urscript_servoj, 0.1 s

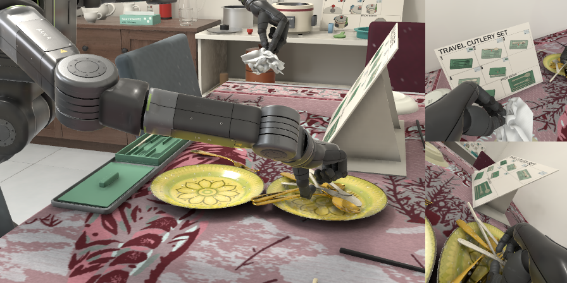R joints 66 46 -63 49 125 -51 -74, 641 -332 775, 20 23 -95, 61 73 31, 6, tips 17 32 106, 18 63 108, 6 44 74, -10 40 66, -21 39 59. L joints 92 49 -81 91 93 -53 30, 579 153 954, -13 -41 -90, -95 30 0, 0, tips 17 -41 125, 26 -51 126, 8 -48 126, -10 -43 56, -22 -42 51. Torso joints 228. Base. Camera 479 -1302 1197, -3 95 -32, 100 3 -1
servoj([1.1471, 0.8000, -1.1080, 0.8601, 2.1784, -0.8972, -1.2910]) # right
rq_move(238) # right
set_thumb([0.017, 0.032, 0.106]) # right
set_index([0.018, 0.063, 0.108]) # right
set_middle([0.006, 0.044, 0.074]) # right
set_ring([-0.010, 0.040, 0.066]) # right
set_little([-0.021, 0.039, 0.059]) # right
servoj([1.6095, 0.8636, -1.4123, 1.5840, 1.6240, -0.9219, 0.5316]) # left
rq_move(255) # left
set_thumb([0.017, -0.041, 0.125]) # left
set_index([0.026, -0.051, 0.126]) # left
set_middle([0.008, -0.048, 0.126]) # left
set_ring([-0.010, -0.043, 0.056]) # left
set_little([-0.022, -0.042, 0.051]) # left
set_torso([0.228])
set_base([0.000, 0.000, 0.0000])

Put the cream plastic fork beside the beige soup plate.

servoj([1.1431, 0.7983, -1.1068, 0.8579, 2.1802, -0.8961, -1.2961]) # right
rq_move(246) # right
set_thumb([0.018, 0.036, 0.107]) # right
set_index([0.019, 0.058, 0.108]) # right
set_thumb([0.017, -0.061, 0.118]) # left
set_index([0.021, -0.040, 0.122]) # left
set_middle([0.005, -0.039, 0.121]) # left
set_little([-0.022, -0.042, 0.052]) # left
set_base([0.000, 0.000, 0.0002])
